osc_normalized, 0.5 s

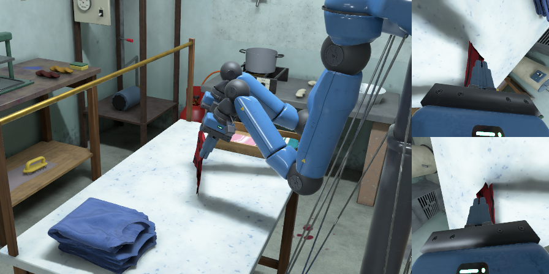R 544 -61 150, 34 16 -93, -85 -37 -38, 2. L 458 136 151, 36 16 -92, 84 37 40, 2. Base. Camera -20 1340 759, 34 -86 -39, -92 -39 5

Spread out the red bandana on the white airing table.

[0.291, 0.232, 0.054, 0.055, -0.110, 0.317, 1.00, 0.052, 0.113, 0.060, 0.033, -0.110, 0.317, 1.00, 0.000, 0.000, 0.000]
